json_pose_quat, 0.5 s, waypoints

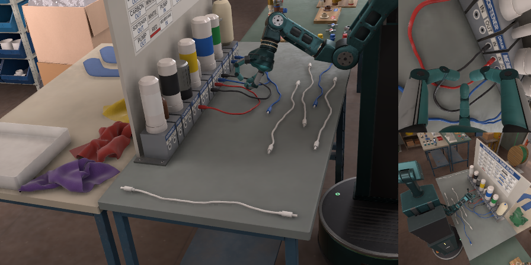R 180 -510 71, 4 -60 -80, -86 -42 28, 22, tips 0 -19 137, 17 10 136, -17 10 137. Base. Camera 1778 -41 850, -80 -33 -50, -32 94 -12
{"arm": {"position": [0.180, -0.510, 0.071], "rotation": [0.268, 0.825, -0.467, 0.173], "gripper": 0.022, "thumb": [0.000, -0.019, 0.137], "index": [0.017, 0.010, 0.136], "middle": [-0.017, 0.010, 0.137]}, "base": [0.000, 0.000, 0.000]}

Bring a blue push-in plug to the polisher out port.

{"arm": {"position": [0.204, -0.441, 0.065], "rotation": [-0.024, 0.754, -0.622, 0.210], "index": [0.016, 0.009, 0.136], "middle": [-0.016, 0.010, 0.136]}}
